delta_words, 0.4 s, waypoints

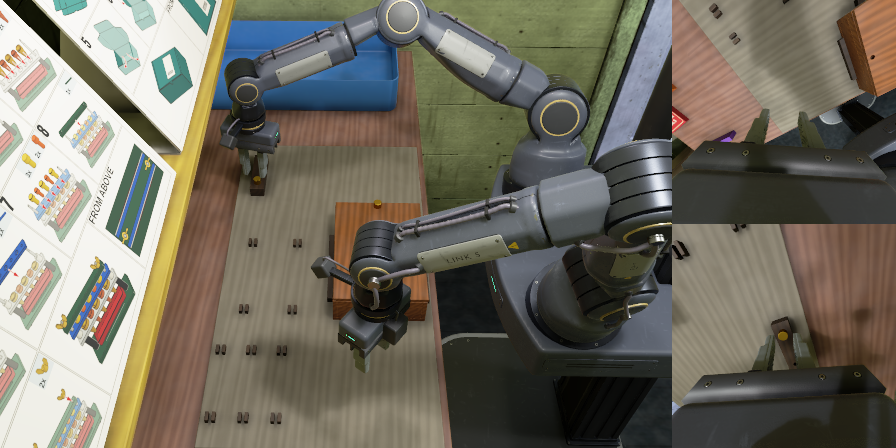R -173 971 1059, 0 100 0, -96 0 27, 26. L 54 871 547, 0 100 0, 62 0 78, 41. Base. Camera 1050, 0 73 68, 100 0 0

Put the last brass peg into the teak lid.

R right 2 down 24 near 1 tipaway 0 L right 0 tipaway 0 B500500500
